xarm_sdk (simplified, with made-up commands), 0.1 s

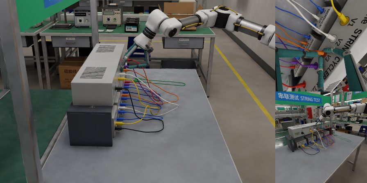R 863 -236 975, 56 0 -83, 83 -1 56, 21, tips 0 -16 168, 13 7 200, -18 8 200. Base. Camera 736 1152 1460, 4 -92 -40, -100 -4 0
arm.set_servo_cartesian([862.8, -236.5, 974.5, 146.2, -0.2, 89.5])
arm.set_gripper_position(103)
arm.move_thumb(0.0, -16.4, 167.6)
arm.move_index(12.9, 7.3, 200.4)
arm.move_middle(-18.0, 8.3, 199.5)
base.move(0.0, 0.0, 0.0)

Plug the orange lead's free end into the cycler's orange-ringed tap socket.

arm.set_servo_cartesian([864.8, -237.5, 974.0, 146.2, -0.2, 89.4])
arm.set_gripper_position(136)
arm.move_thumb(0.0, -16.2, 167.8)
arm.move_index(13.9, 20.3, 200.4)
arm.move_middle(-17.0, 13.3, 201.5)
base.move(-0.2, 0.0, 0.0)
